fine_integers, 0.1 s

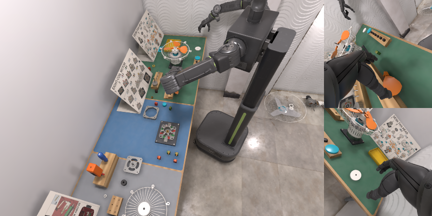R 504 -440 159, 1 0 -100, 82 57 1, 64, tips 12 1 105, 20 78 105, 5 78 105, -8 34 56, -18 33 51. L 398 149 100, 9 12 -99, -23 97 10, 81, tips 12 12 101, 18 -90 103, 4 -93 102, -11 -95 99, -24 -92 82. Base. Camera -112 943 1127, 39 -42 -82, -82 -57 -9
50409,-43959,15872,14508,27819,93,6390,1226,124,10476,2002,7787,10541,505,7761,10518,-822,3378,5594,-1801,3279,5059,39771,14887,10001,-3428,30117,1707,8060,1248,1233,10105,1781,-8971,10295,374,-9319,10216,-1053,-9516,9908,-2382,-9228,8196,0,0,0

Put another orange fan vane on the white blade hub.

50416,-43954,15867,14502,27809,87,6439,1240,52,10472,2002,7800,10540,505,7809,10498,-909,3380,5548,-1772,3359,5011,39886,15358,7232,-2643,28953,2375,8060,1254,1464,10088,1783,-9317,10212,374,-9436,10315,-1056,-9512,9913,-2384,-9232,8192,-6,14,2
